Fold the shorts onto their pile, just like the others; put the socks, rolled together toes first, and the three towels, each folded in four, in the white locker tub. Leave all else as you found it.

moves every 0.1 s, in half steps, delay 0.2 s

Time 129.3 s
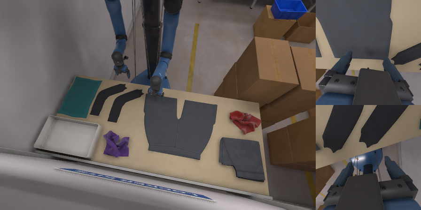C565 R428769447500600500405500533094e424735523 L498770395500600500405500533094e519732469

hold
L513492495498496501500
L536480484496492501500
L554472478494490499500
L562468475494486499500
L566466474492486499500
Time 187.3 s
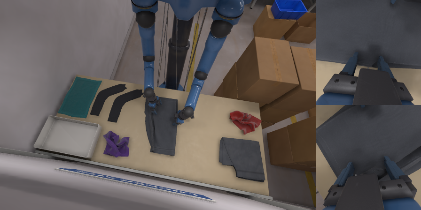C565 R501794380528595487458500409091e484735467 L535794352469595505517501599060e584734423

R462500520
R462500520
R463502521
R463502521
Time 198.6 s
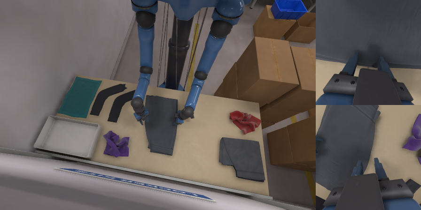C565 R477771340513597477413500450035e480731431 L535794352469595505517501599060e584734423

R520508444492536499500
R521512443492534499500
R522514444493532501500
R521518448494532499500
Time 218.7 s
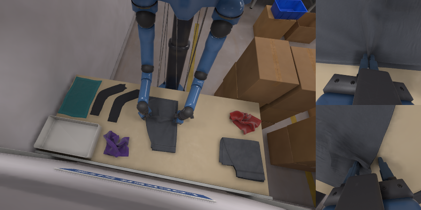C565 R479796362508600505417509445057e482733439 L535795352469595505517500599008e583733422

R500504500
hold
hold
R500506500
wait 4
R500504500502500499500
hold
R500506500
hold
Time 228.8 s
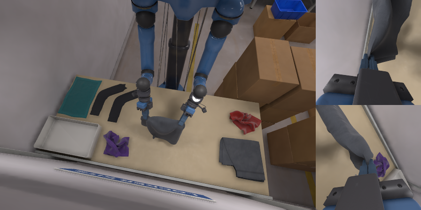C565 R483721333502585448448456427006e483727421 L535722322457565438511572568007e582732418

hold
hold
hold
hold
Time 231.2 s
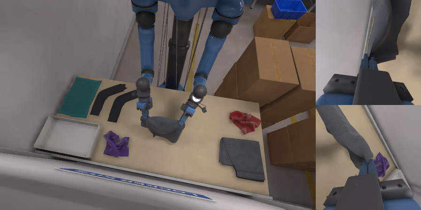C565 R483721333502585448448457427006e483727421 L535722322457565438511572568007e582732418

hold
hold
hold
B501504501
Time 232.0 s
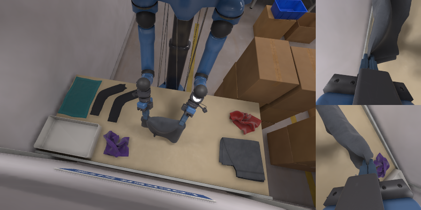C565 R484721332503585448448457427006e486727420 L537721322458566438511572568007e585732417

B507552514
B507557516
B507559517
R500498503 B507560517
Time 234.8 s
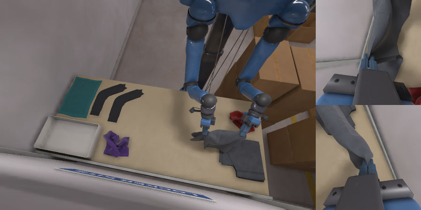C565 R572721308509585449458456420006e560727395 L625722305466565433501572569007e658732406

hold
hold
hold
hold
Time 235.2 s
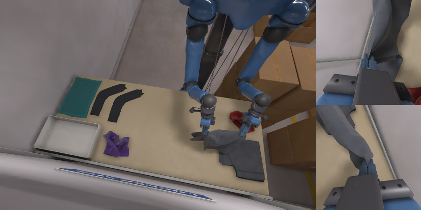C565 R571721308509585449458457420006e560727395 L625722305466565432502572569007e658732406

hold
hold
hold
hold
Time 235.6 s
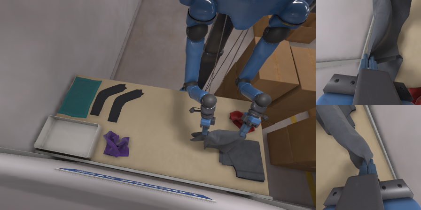C565 R571721308509585449458457420006e560727395 L625722305466565432502572569007e658732406

hold
R514496489 L515496486
R529494475498502501500 L529494472
R535492467497502500500 L537492466497502500500
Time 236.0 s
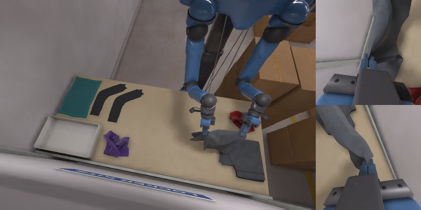C565 R571721308509585449458456420006e560727395 L625722305466565432502572569007e658732406

R537492463497502500500 L539492462
R539492462 L539494459497502500500
R542492460497502500500 L541492455496502501500
R542492457496502501500 L543492454
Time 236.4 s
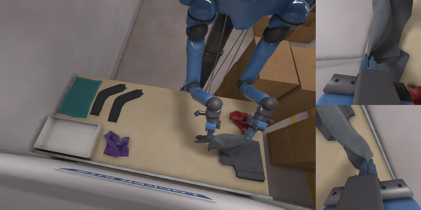C565 R578720301508585448457456421006e563724390 L632720298465565432502573569007e660731400

R544492456496502501500 L544492453497500500500
R546492451 L546492449497502500500
R547494450497502500500 L547492446496502501500
R546494449496502501500 L547494446
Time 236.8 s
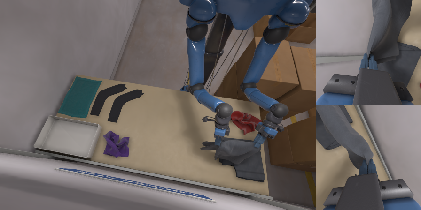C565 R588719291507584446457454423006e568719384 L642719287464563431503574567007e663728392

R546494449496502501500 L547496446497502500500
R546494449494502499500 L547494443
R545494447 L545494444496502501500
R545496447497502500500 L544496446
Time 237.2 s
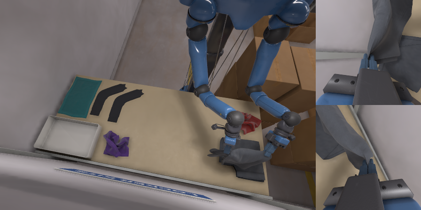C565 R599718279506583444456452424006e574712376 L652718274463562431504575566007e668723383

R541496448497502500500 L542498444497500500500
R539498449496502501500 L540498444496502498500
R539498449 L539498446494502499500
R536498452497502500500 L536498449
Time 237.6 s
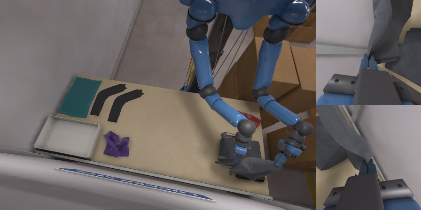C565 R609718267505582443454451426006e580703369 L662718261461561430505577564007e672716373

R534498453496504498500 L533500451497502500500
R531500455 L530500454497502500500
R528500458497502500500 L528500455
R525500460496502501500 L526500459497500500500
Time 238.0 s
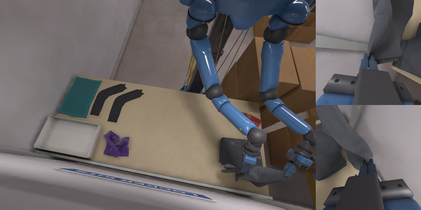C565 R617718256504581441453449428006e585692362 L670718249460559430506578562007e677708365

R521500466 L523500464
R511500481 L514500482
R502498496
hold
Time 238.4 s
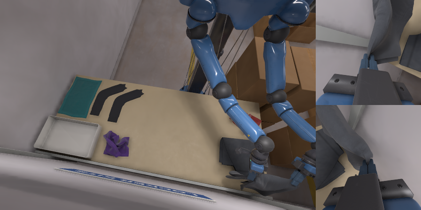C565 R623719247503580440452448429006e590677356 L676719239460558429506579561007e681699358

hold
L498496501
hold
hold
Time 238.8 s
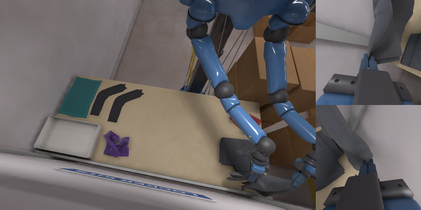C565 R623719246503579439452448429006e590675355 L676719239460558429506579561007e681698357

hold
L500498503498502501500
hold
hold
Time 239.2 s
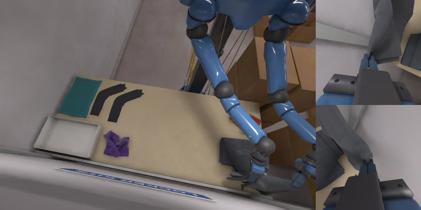C565 R623719246503579439452448429006e590675355 L676719239460558429506579561007e681698357

hold
hold
hold
hold
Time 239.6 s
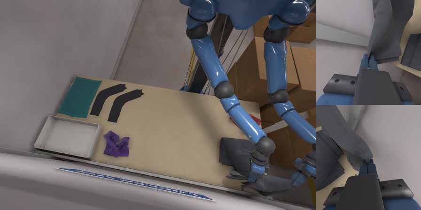C565 R623719246503579439452448429006e590675355 L676719239459558429507579561007e681698357

hold
hold
hold
hold
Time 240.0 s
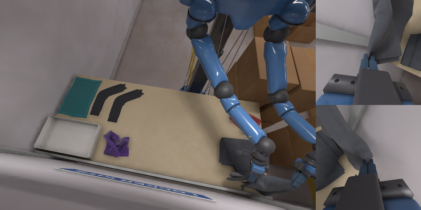C565 R623719246503579439452448429006e590675355 L676719239459558429506579561007e681698357

hold
hold
R500510500 L500510500
R500522500 L500522500
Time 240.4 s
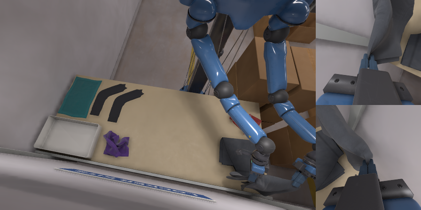C565 R623719246503579439452448429006e590675355 L676719239459558429506579561007e681698357

R500526503 L500526500
R500526503 L501526502
R500528503 L500526503
R501524504 L499526506
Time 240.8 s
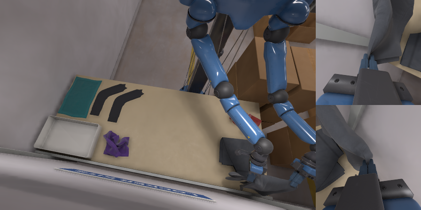C565 R623723246503579439452448429006e590675355 L676723239459558429507579561007e681698357

R502524509 L500526510502500499500
R501526514502500499500 L502526516
R502526522 L503526520
R503526526 L503524526
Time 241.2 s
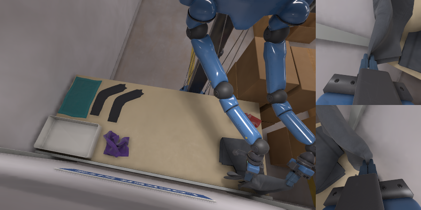C565 R623730247503580439452448429006e590676356 L676730239459558430507579561007e681700358

R505526532501500502500 L505524532500500500500
R504524535503500500500 L506524536503500500500
R504526538 L505526539
R505526539 L505526539
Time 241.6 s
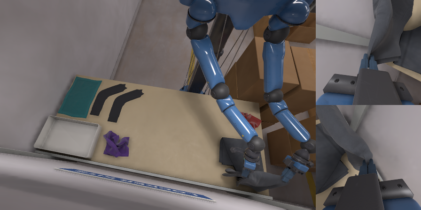C565 R624736252503580440452449429006e589686360 L677736245459559430507578562007e681706363

R505526539 L504528538500500500500
R504528538502500499500 L504528538502500499500
R504530535 L504528535
R503530533503500500500 L506528533
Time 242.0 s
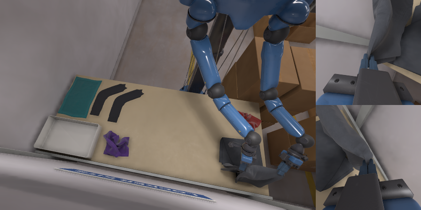C565 R625742260503581441452450428006e588697367 L678742253459560431507577563007e680713371

R503528533 L504530535501500502500
R504528535 L504530535503500500500
R506530536 L504528535
R506530536502500499500 L504528535
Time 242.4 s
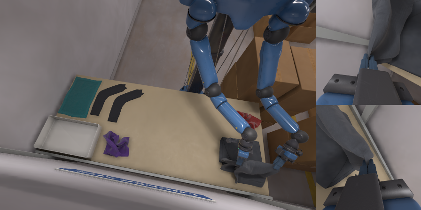C565 R626749268503582443452451427006e587704373 L679749261459560432507577564007e679718377

R504528535 L503530536
R504528535503500500500 L504528535502500499500
R504528535 L504528535503500500500
R504528535 L504528535
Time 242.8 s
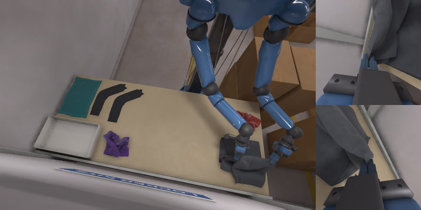C565 R627755276504582443452452427006e586710379 L680755269460561432507576564007e678723384

R503530536 L506528536
R504528535502500499500 L504526535502500499500
R506526533 L504528535
R504528535 L503528533
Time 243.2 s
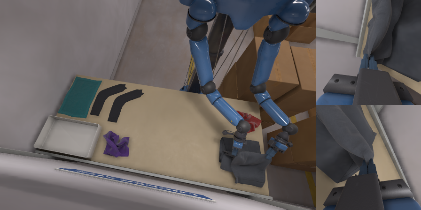C565 R628762284503583444452452426006e585715385 L682762276459562433507575565007e677726391

R503528533 L505528532
R505528532503500500500 L505526532
R505526532 L505526532503500500500
R503524530 L503524530
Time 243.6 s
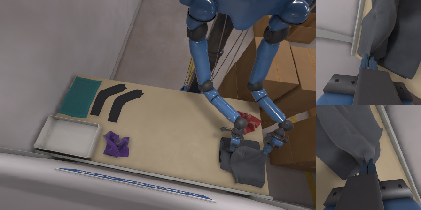C565 R629768291504583445452453426006e584720391 L682768284460563433508575566007e676729397

R503524530 L503524530
R505522529 L505524529
R504524528 L505524529
R503522526 L504522528
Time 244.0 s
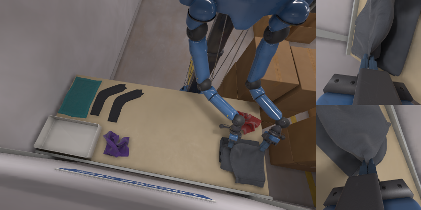C565 R630775299504584446452454425006e582723396 L683775291460564434507574567007e675731404

R504522525503500500500 L503522526502500499500
R504522525 L503520523
R503520523 L503520523503500500500
R502520522502500499500 L503522523
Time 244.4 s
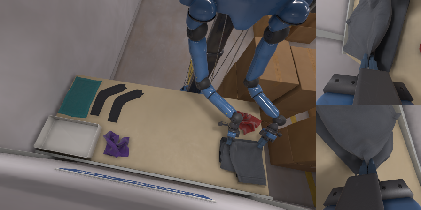C565 R631780304504584446452455425006e581725399 L684779297460564435508574567007e674732407

R503520520 L503520520
R502518519 L502516519502500499500
R501510512 L501510512
R501502504503500500500
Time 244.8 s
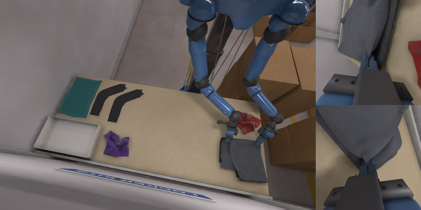C565 R632784308504585447451456425006e580726402 L685784301460565435508573568007e673733410

hold
hold
hold
hold
